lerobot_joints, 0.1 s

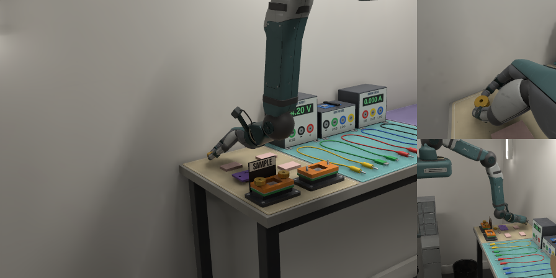R joints -6 103 70 -56 67, 662 103 31, 54 62 -57, 75 -66 0, 10, tips 15 29 125, 15 65 125, 7 44 68. Torso joints 900. Camera -325 759 430, 80 -52 -29, -56 -82 -8
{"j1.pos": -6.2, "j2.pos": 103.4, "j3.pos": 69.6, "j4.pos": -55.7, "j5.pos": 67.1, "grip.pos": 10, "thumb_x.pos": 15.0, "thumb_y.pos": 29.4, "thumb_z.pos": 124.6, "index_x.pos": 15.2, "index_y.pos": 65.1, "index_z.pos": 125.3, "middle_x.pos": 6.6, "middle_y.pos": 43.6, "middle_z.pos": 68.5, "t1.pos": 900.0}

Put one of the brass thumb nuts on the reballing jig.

{"j1.pos": -6.0, "j2.pos": 97.2, "j3.pos": 79.6, "j4.pos": -59.6, "j5.pos": 67.0, "grip.pos": 0, "thumb_x.pos": 14.9, "thumb_y.pos": 35.2, "thumb_z.pos": 123.4, "index_x.pos": 15.5, "index_y.pos": 59.5, "index_z.pos": 124.2, "middle_x.pos": 6.6, "middle_y.pos": 43.6, "middle_z.pos": 65.5, "t1.pos": 900.0}
